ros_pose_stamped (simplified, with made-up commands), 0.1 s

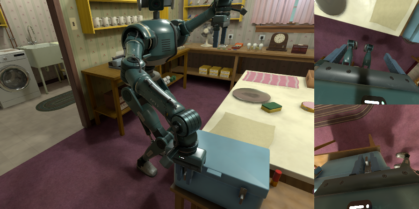R 507 -583 37, 1 -1 -100, -100 -6 -1, 20. L 415 -34 365, 0 0 -100, 0 -100 0, 110. Camera 659 -935 501, -51 73 -46, 83 55 -4
right_pose: {position: {x: 0.5066, y: -0.5831, z: 0.0371}, orientation: {x: -0.728, y: 0.685, z: -0.007, w: 0.003}}
right_gripper: {position: 0.0204}
left_pose: {position: {x: 0.4153, y: -0.0340, z: 0.3653}, orientation: {x: 1.000, y: 0.000, z: 0.000, w: 0.000}}
left_gripper: {position: 0.1100}

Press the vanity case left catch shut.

right_pose: {position: {x: 0.5072, y: -0.5835, z: 0.0375}, orientation: {x: -0.728, y: 0.685, z: -0.010, w: 0.006}}
right_gripper: {position: 0.0232}
left_pose: {position: {x: 0.4151, y: -0.0339, z: 0.3651}, orientation: {x: 1.000, y: 0.000, z: 0.000, w: 0.000}}
